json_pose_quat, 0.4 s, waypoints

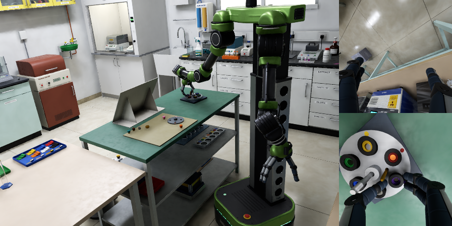R 90 -790 52, -1 0 -100, 98 -18 -1, 33, tips 0 -25 145, 12 25 146, -12 25 146. L 372 634 127, 25 28 -93, -95 23 -19, 126, tips 0 75 145, 12 -74 147, -12 -74 147. Base. Camera 1110 1389 848, -33 -87 -37, -92 39 -9
{"right": {"position": [0.090, -0.790, 0.052], "rotation": [0.003, -0.770, -0.638, 0.002], "gripper": 0.033, "thumb": [0.000, -0.025, 0.145], "index": [0.012, 0.025, 0.146], "middle": [-0.012, 0.025, 0.146]}, "left": {"position": [0.372, 0.634, 0.127], "rotation": [0.189, -0.618, 0.763, 0.029], "gripper": 0.126, "thumb": [0.000, 0.075, 0.145], "index": [0.012, -0.074, 0.147], "middle": [-0.012, -0.074, 0.147]}, "base": [0.000, 0.000, 0.000]}

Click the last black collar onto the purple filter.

{"right": {"position": [0.076, -0.787, 0.070], "rotation": [0.017, -0.769, -0.638, 0.014], "gripper": 0.034, "thumb": [0.000, -0.027, 0.145], "index": [0.012, 0.024, 0.146]}, "left": {"rotation": [0.188, -0.618, 0.763, 0.028]}}
